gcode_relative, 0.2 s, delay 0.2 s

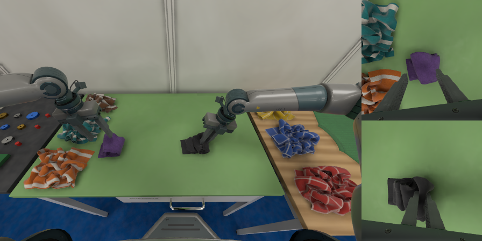R 488 -113 825, -1 31 -95, 1 -95 -31, 15. L 464 342 905, 2 -8 -100, 14 -99 8, 70. Base. Head 0 48. Camera 133 1 1371, 67 0 -75, 0 -100 0

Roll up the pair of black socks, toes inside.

T1 G91 G1 X0.0 Y0.3 Z-0.7 A-0.1 B0.1 C-0.1 S6.1
